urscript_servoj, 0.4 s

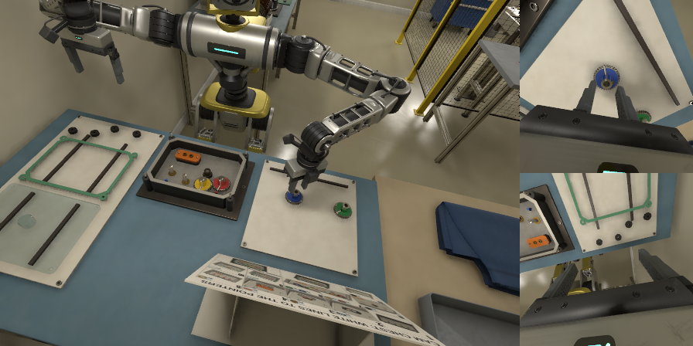R joints 126 79 -91 127 -64 115 -124, 282 -319 257, 0 -5 -100, -5 -100 5, 110. L joints 88 70 -94 117 87 -85 82, 383 296 61, 0 0 -100, -56 83 0, 35. Torso joints 407. Base. Camera 873 196 692, -63 -3 -77, -17 98 11
servoj([2.1981, 1.3772, -1.5857, 2.2172, -1.1151, 2.0022, -2.1674]) # right
rq_move(0) # right
servoj([1.5287, 1.2134, -1.6361, 2.0350, 1.5102, -1.4786, 1.4232]) # left
rq_move(174) # left
set_torso([0.407])
set_base([0.000, 0.000, 0.0000])

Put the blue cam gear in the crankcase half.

servoj([2.1980, 1.3763, -1.5859, 2.2167, -1.1154, 2.0021, -2.1676]) # right
servoj([1.5155, 1.2046, -1.6416, 2.0241, 1.5039, -1.4710, 1.4273]) # left
set_base([0.000, 0.000, -0.0002])
